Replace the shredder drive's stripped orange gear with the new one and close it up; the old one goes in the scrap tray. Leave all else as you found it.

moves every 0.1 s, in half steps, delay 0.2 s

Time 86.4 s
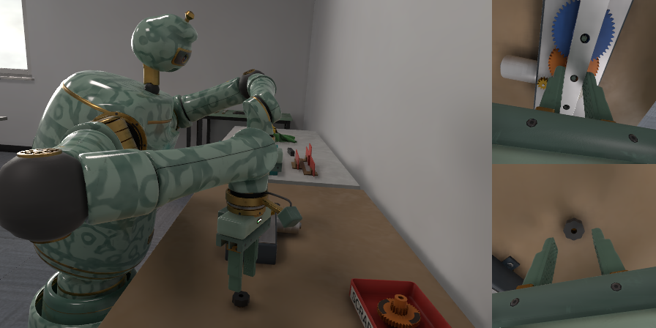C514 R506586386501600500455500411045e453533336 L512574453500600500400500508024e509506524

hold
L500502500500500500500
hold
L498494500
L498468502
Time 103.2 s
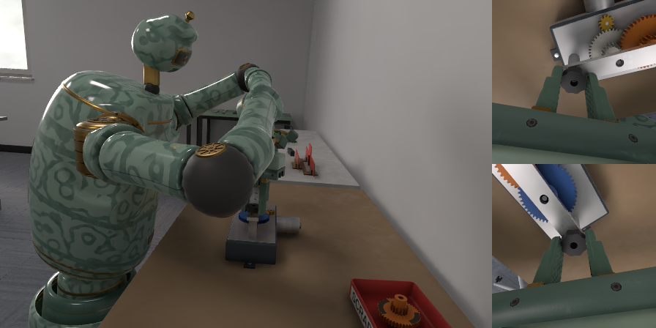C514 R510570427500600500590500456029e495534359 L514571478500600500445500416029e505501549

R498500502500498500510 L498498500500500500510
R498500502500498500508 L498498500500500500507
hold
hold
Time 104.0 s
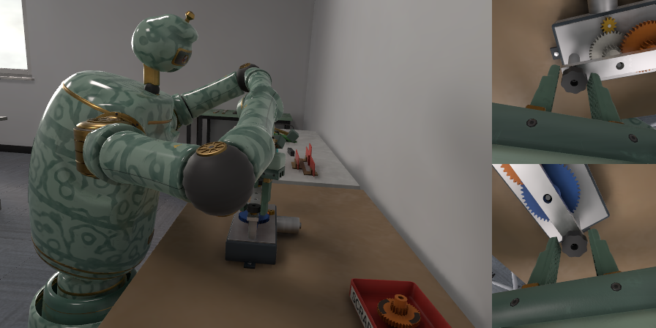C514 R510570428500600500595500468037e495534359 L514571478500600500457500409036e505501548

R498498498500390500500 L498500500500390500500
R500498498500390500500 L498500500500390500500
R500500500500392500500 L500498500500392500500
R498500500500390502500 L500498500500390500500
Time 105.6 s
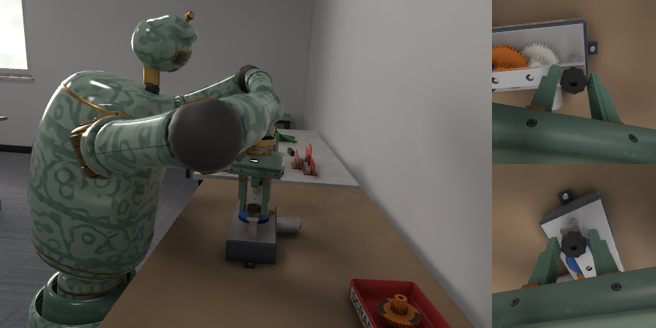C514 R510570427500600500401500517037e491519357 L514571478500600499530501595036e506502549

R498498500500390500500 L498500500500390500500e500500498
R500498500500390500500 L498498500500390500500
R500498500500392500500e494482499 L498498500500392500500
R498498500500390502500 L500498500500392500500
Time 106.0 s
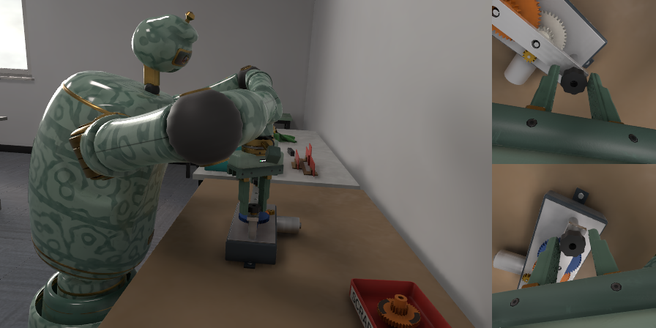C514 R510570427500600500421500439037e490517358 L514571478500600500450500587036e506503549

R498498500500400500500 L498500500500400500500
R500500500500418500500 L500500500500418500500
R500500500500446500500 L500500500500446500500
R498498500500476500500 L498498500500476500500
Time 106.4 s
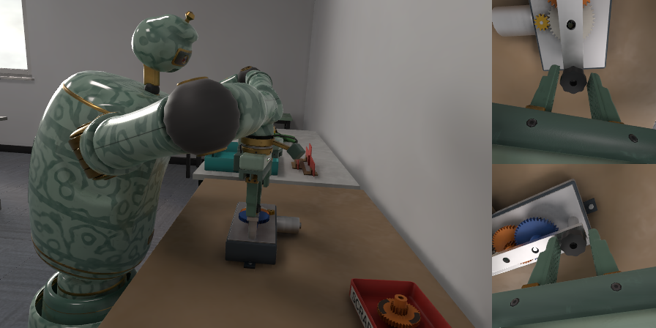C514 R510570427500600500485500401037e489514358 L514571478500600500404500528036e506503549

hold
hold
R500500500500500500464 L500500500500500500464
hold
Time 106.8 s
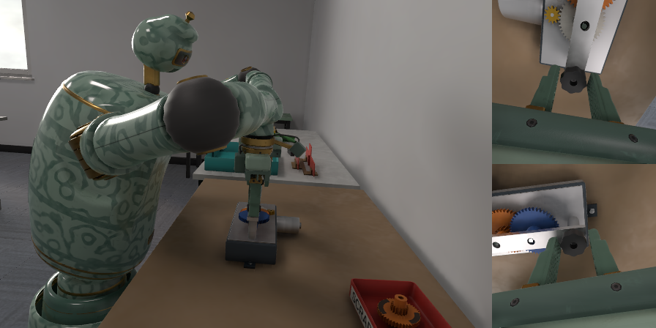C514 R510570427500600500503500400037e489514358 L514571478500600499401500511036e506504549

hold
L498498498
hold
hold
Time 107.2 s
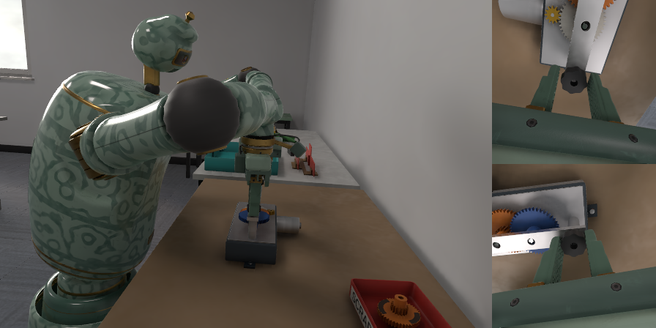C514 R510570428500600500503500400029e489514358 L514571478500600500401500510036e506504549

hold
hold
R498500500500526500500 L498498500500526500500
R498500500500568500500 L498498500500568500500
R498500500500598500500 L498498500500598500500
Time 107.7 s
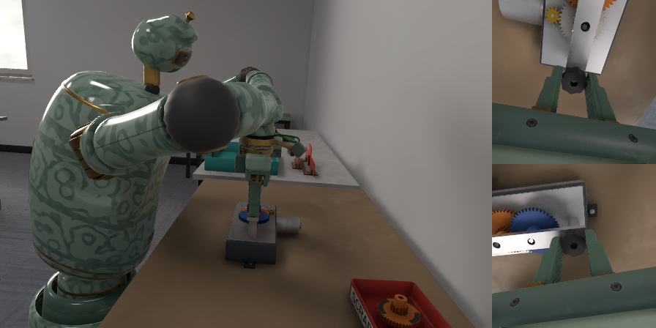C514 R510570428500600500503500400029e489514358 L514571478500600499401500511029e506504549

R498500498500608500500 L498498500500608500500
R498500498500610500500 L498498500500610500500
R498500498498610500500 L498498500500610500500
R498500498498610500500e502504500 L498498500500608500500
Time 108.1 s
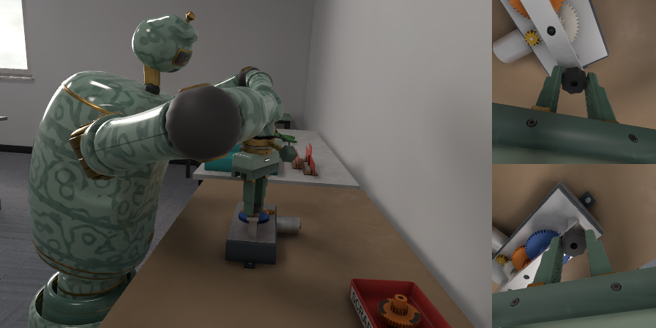C514 R510570428500600500435500424029e490516358 L514571478500600500434500575029e506503549

R498500498500608500500 L498498500500608500500
R498500498498608500500 L498498500500610500500
R498500498498610500500 L498498500500610500500
R498500498498610500500 L498498500498608500500
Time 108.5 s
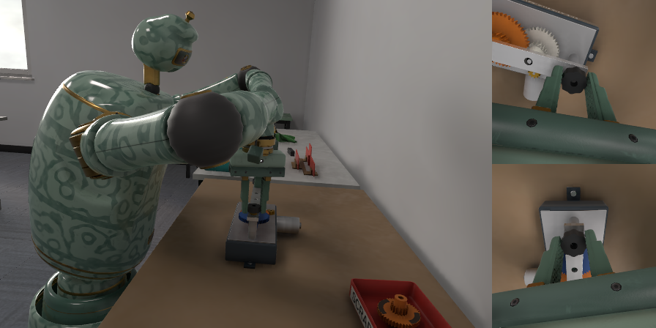C514 R510570428500600501401500487029e490518358 L514571478500600500500500600029e506503549

R496500499498610500500 L498498500498608500500
R496500499498608500500 L498498500500608500500
R496500499498608500500 L498498500500610500500
R496500499498608500500 L498498500498608500500
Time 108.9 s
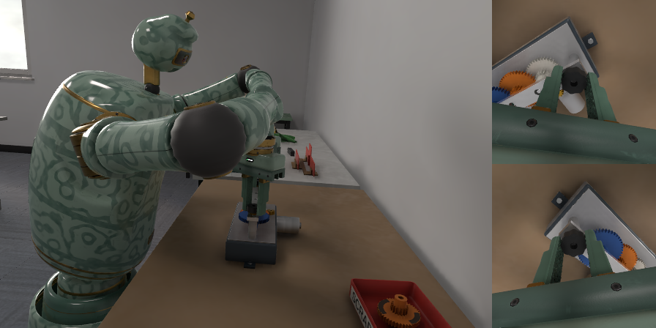C514 R510570428500600500430500572029e491521358 L514571478500600500580500560029e506502549

R496500499498610502500 L498498500500610500500
R496500499498610502500e505510503 L498498500500610500500
R496500499498608500500 L498498500500608502500
R496500501498608500500 L498498500500610500500
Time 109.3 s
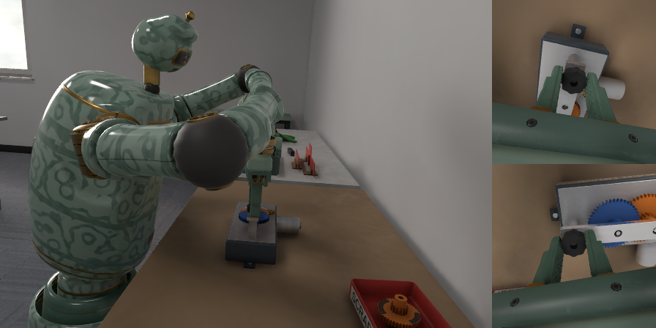C514 R511570427500600501505499600029e492524358 L514571478500600500598499482029e506502549

R496500501498608502500 L498498500500610500500
R496500501498610502500 L498498500500610500500
R496500501498610502500 L498498500500608500500
R496500501498610502500 L498498500500608500500
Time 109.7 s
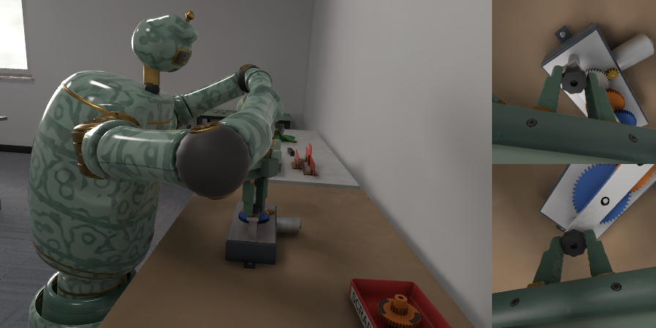C514 R510570427501600500569499572029e493527358 L514571478500600500562500421029e505502549

R496500501500608502500 L498498500500608500500
R496500501500600502500 L498498500500600500500
R496500501500582502500 L498498500500582500500
R498498502500554502500 L498498500500556500500
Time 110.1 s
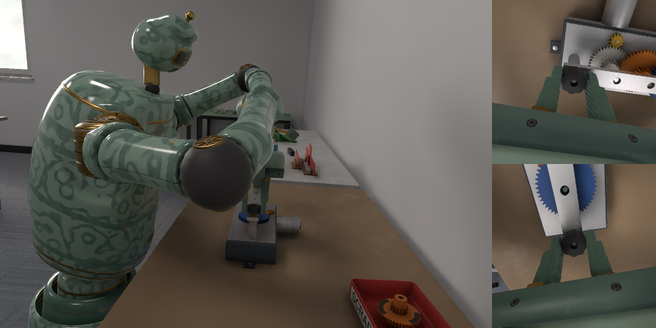C514 R510570427501600500599499489029e494532358 L514571478500600499476500403029e505502549

R498498502500524502500 L498498500500526500500
R498498502500506500500
hold
hold
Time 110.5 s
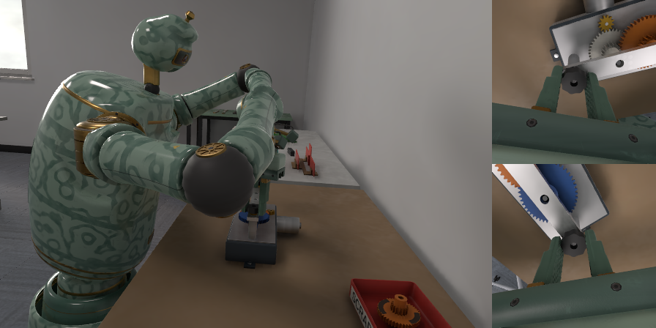C514 R510570427500600500590500457029e495534359 L514571478500600499445500416029e505502549

R498498500500498500510 L498498500500500500510
R498498500500498500508 L498498500500500500507
hold
hold
R500500502500476500500 L498500500500474500500
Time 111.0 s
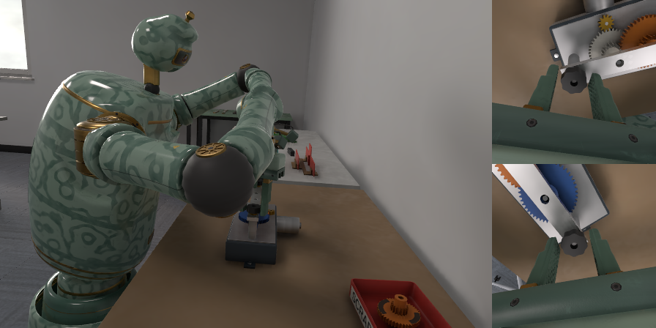C514 R510570427500600500590500457038e495534359 L514571478500600499445500417037e505501549

R498500502500432500500 L498500500500432500500e498496500
R498498500500402502500 L498498500500402500500
R498498498500392502500 L498498500500392500500
R500498500500390500500 L500500500500390500500
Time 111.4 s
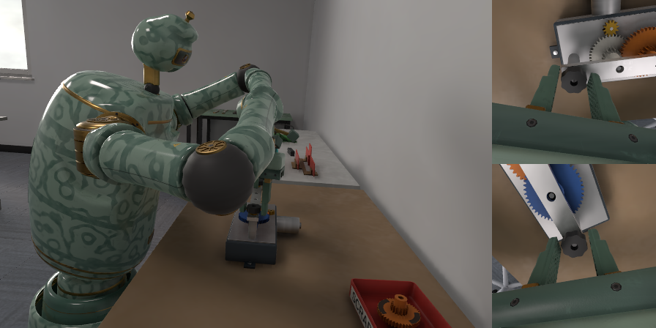C514 R510570428500600500595500470037e495533359 L514571478500600500458500409036e505501549

R498498500502390500500 L500500500500390500500
R498498500502392500500e491474495 L498498500500392500500
R498500500500390500500 L498498500500390500500e498496500
R498498500500392500500 L498498500500390500500
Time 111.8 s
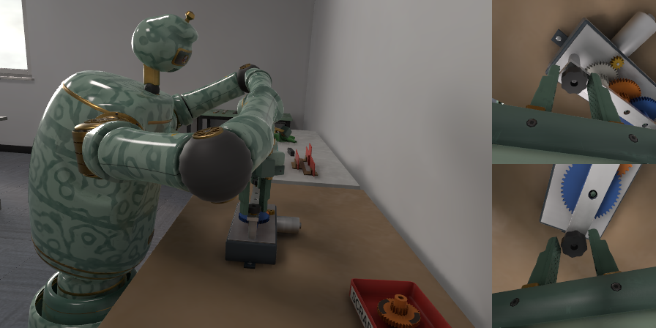C514 R510570428500600500582500557037e494529358 L514571478500600500545500411036e505502548

R498498500502392500500 L500498500500392500500
R500500500502390500500 L500500500500392500500
R500500500500392500500 L500500500500392500500
R500498500500392500500 L498498500500390500500
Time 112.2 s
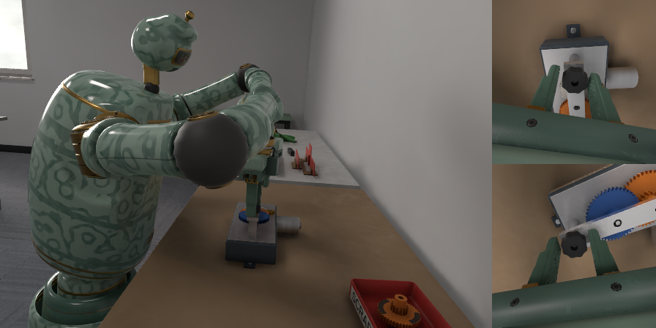C514 R510570428500600500524500597037e492524358 L514571478500600500593500464036e505501548

R498498498500392500500 L498498500500392500500
R498498500502390500500 L498500500500392500500e498496498
R498498500502390500500 L498500500502390500500
R500498500500390500500 L498498500502390500500
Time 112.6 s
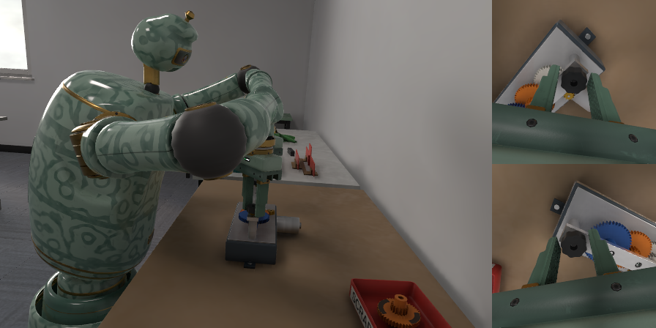C514 R510570427500600500437500578037e492521358 L514571478500600499585501552036e506503549

R498498500500392500500 L498498500500392498500
R498498500502392500500 L500498500500392498500
R500500500502392500500 L500498500500392500500
R500500500500392500500e497482505 L498500498500392500500
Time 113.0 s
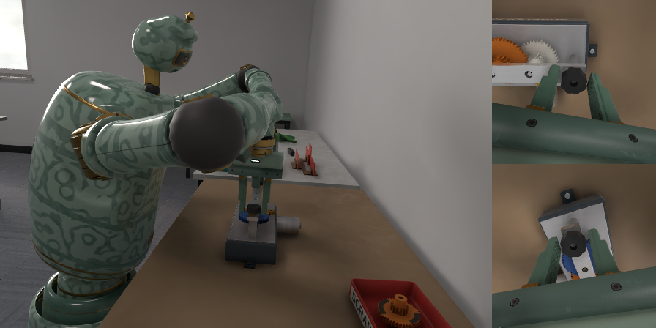C514 R510570427500600500401500516037e491519358 L514571478500600500529500596036e506502549

R498498500500392500500 L498500500500390500500
R498498500500390500500 L498498500500390500500
R498500500500392500500 L500500500500392500500
R500498500500402500500 L500500500500402500500
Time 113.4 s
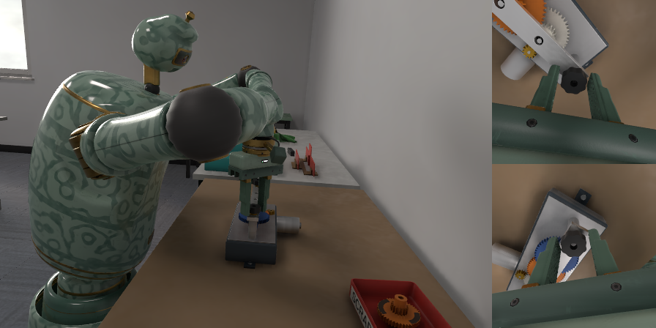C514 R510570428500600500428500431037e490516358 L514571478500600500441501581036e506503549

R500498500500418500500 L498498500500418500500
R498498500500444500500 L498498500500444500500
R498500500500476500500 L498500500500476500500
hold
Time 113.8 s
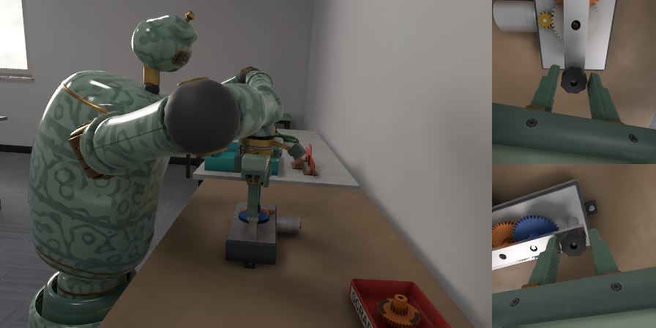C514 R510570427500600500486500401037e489514358 L514571478500600500404500528036e506504549

hold
R498498500500500500464 L500498500500500500464
hold
hold
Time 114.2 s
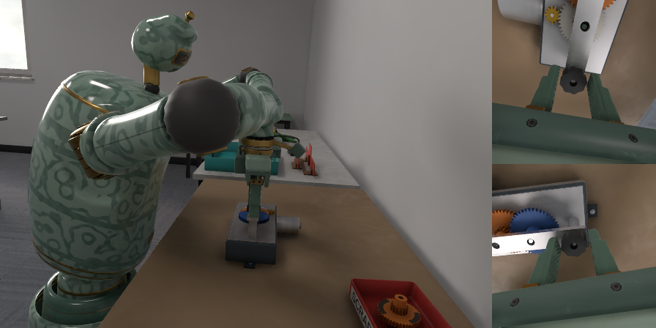C514 R510570428500600500503500400037e489514358 L514571478500600500401500511036e506504549

hold
R500498500500526500500 L498498500500526500500
R500498500500570500500 L498498500500570500500
R500498500500600500500 L498498500500598500500
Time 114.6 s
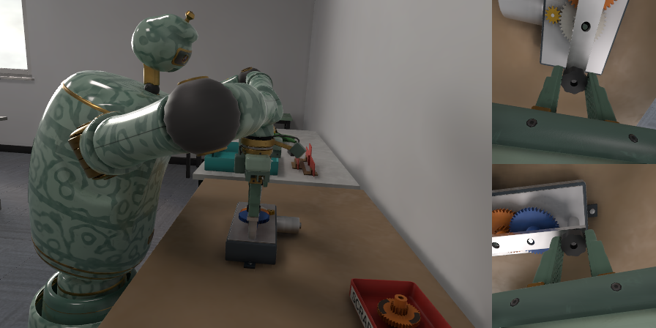C514 R510570428500600500503500400029e489514358 L514571478500600500401500510029e506504549

R500498498500608500500 L498498500500606500500
R500498498498610500500e502504500 L498498500500610500500
R500498498498610500500 L498498500500610500500e495490497
R498498498498610500500 L498498500500610500500
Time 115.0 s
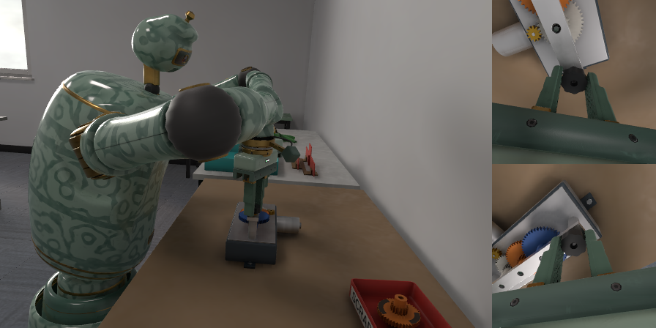C514 R510570428500600500443500418029e490516358 L514571478500600500427501568029e506504549

R498498498498608500500 L498498500500608500500
R498498498498610500500 L498498500500610500500
R497498496498610500500 L498498500500608500500
R497498496498610502500 L498498500500608500500
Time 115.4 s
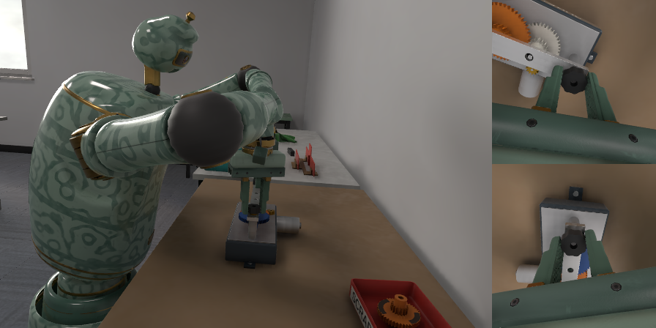C514 R510570428500600501401501486029e491518358 L514571478500600500500500600029e506502549

R495498497498610502500 L498498500500610500500
R495498497498610502500 L498498500500610500500
R496498499498610502500e502506498 L498498500500610500500
R496498499498610502500 L498498500500608500500
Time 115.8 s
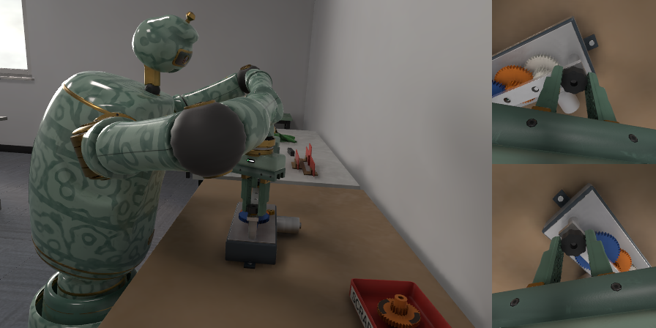C514 R511570428501600500422500563029e492521358 L514571478500600500573500568029e506502549

R496498499498610502500 L498498500500608500500
R494498499500610500500 L498498500500610500500
R494498499500610500500 L498498500500608500500
R494498501500610502500 L498498500500608500500
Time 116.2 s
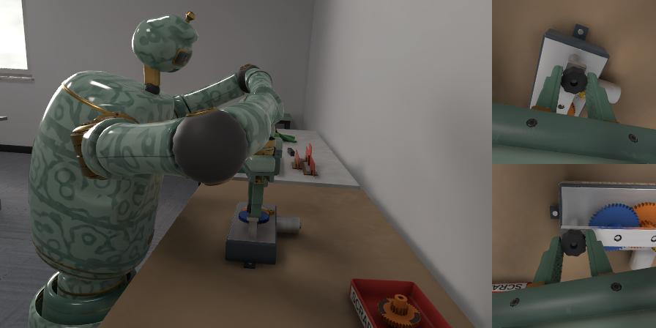C514 R511570428500600500494500600029e492523358 L514571478500600500600500492029e505502548

R494498501500610502500 L498498500500610500500
R494498501500610502500 L498498500500610500500
R496498501500610502500 L498498500500610500500
R496498501500608502500 L498498500500608500500
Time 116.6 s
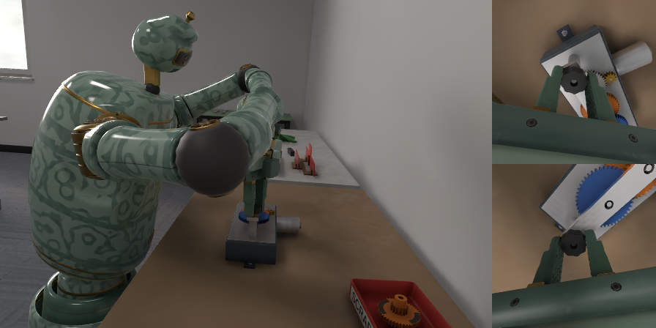C514 R511570427501600500569499572029e493527358 L514571478500600500562500422029e505502548

R496498503500610502500 L498498500500610500500
R496498503500598502500 L498498500500600500500
R496498503500582502500 L498498500500582500500
R498498502500554502500 L498498500500554500500
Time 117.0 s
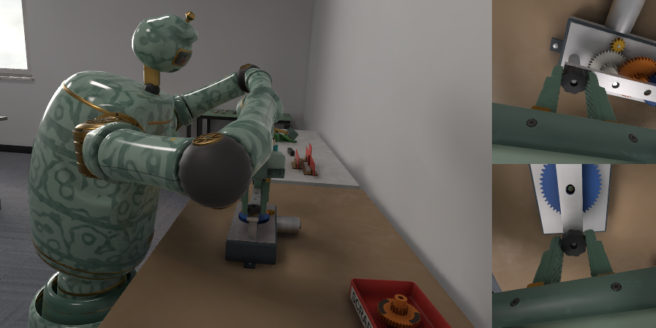C514 R510570427501600500600499498029e494531358 L514571478500600500485500401029e505501549

R498498502500526502500 L498498500500526500500
hold
hold
R498498502500498500510 L498498500500498500510
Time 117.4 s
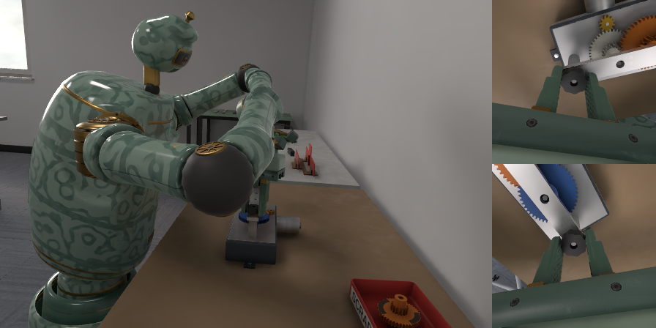C514 R510571427500600500591500458029e495534359 L514571478500600500446500416029e505501549

R498498502500498500508 L498498500500498500507
hold
hold
R498500500500492500500 L498500500500494500500
